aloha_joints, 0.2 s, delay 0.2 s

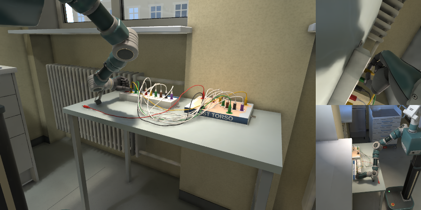R joints 54 6 -113 68 -20 -84 42, 600 -6 60, 63 -74 -24, 76 65 0, 0, tips 16 37 106, 18 57 109, 7 45 63, -10 43 56, -22 42 50. Torso joints 777. Base. Camera -282 -678 338, 82 47 -32, 50 -87 1
[0.946, 0.107, -1.974, 1.191, -0.342, -1.464, 0.737, 0.00, 0.016, 0.037, 0.106, 0.018, 0.057, 0.109, 0.007, 0.045, 0.063, -0.010, 0.043, 0.056, -0.022, 0.042, 0.050, 0.777, 0.000, 0.000, 0.000]

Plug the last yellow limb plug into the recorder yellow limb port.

[0.938, 0.108, -1.977, 1.186, -0.344, -1.461, 0.737, 0.00, 0.019, 0.050, 0.098, 0.021, 0.043, 0.100, 0.007, 0.045, 0.062, -0.010, 0.043, 0.056, -0.022, 0.042, 0.050, 0.777, 0.000, 0.000, 0.000]
